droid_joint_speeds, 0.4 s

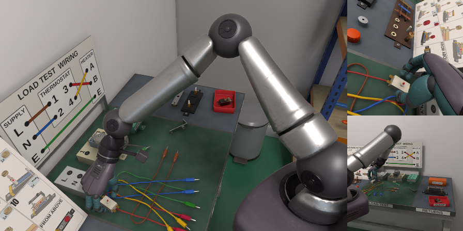R joints 0 61 53 92 -13 34 -70, 409 380 30, 0 0 -100, -34 94 0, 33, tips 15 22 124, 24 70 125, 6 70 125, -10 40 66, -21 39 59. Torso joints 640. Camera -27 422 696, 62 -40 -67, -57 -82 -4

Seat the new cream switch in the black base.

[0.00, 0.01, -0.01, 0.00, 0.00, -0.01, 0.00, 0.78, 0.000, 0.009, 0.000, 0.000, -0.015, 0.000, 0.000, -0.015, 0.000, 0.000, 0.000, 0.000, 0.000, 0.000, 0.000, 0.000]
